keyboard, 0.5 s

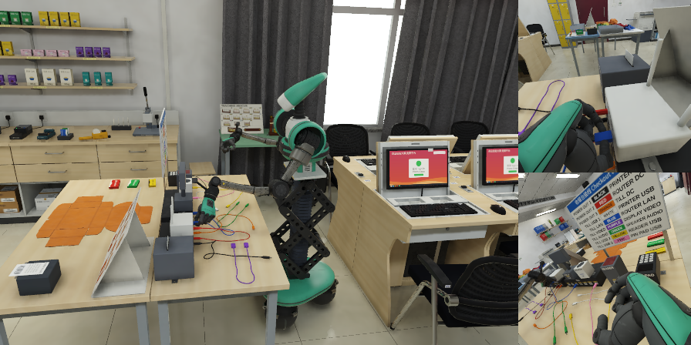R -173 717 2311, 27 40 -87, -96 0 -30, 10, tips 17 30 106, 17 65 108, 7 43 74, -10 40 66, -21 39 59. L -272 847 1551, -51 84 -18, -34 0 94, 3, tips 15 -34 106, 18 -59 109, 7 -45 62, -10 -43 55, -22 -42 50. Base. Camera 934, 1 35 94, 100 -3 0

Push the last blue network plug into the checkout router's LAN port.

R> d3 f5 s4 i1 index 0 0 -1 L> d1 q1 x3 thumb -5 12 12 index -3 -11 12
